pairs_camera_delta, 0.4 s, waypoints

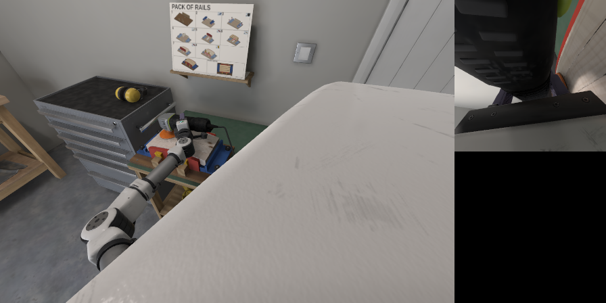R -213 -148 879, -21 -60 77, 10 77 62, 61. Base. Head -52 42. Camera 666, 0 -74 -67

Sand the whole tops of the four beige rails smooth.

position x=+22 y=+4 z=-7 rotation rx=-1.2 ry=+0.9 rz=-0.7 grip=-10 | base forward=+0 left=+0 turn_left=+0.0 | head pan=+0.3 tilt=+0.1
